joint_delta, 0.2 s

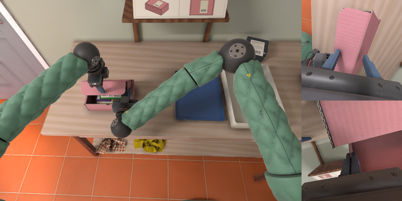R joints 111 6 -114 110 36 -110 126, 767 116 114, 91 -36 -18, 38 93 3, 2. L joints 122 45 -110 103 106 -81 -56, 790 215 189, 15 -5 -99, 93 -33 15, 62. Torso joints 451. Base. Camera 245 154 856, 50 -14 -86, -33 -94 -3

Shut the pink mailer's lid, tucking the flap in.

R501499498500497498501522 L500500500500499501501499 B500500500
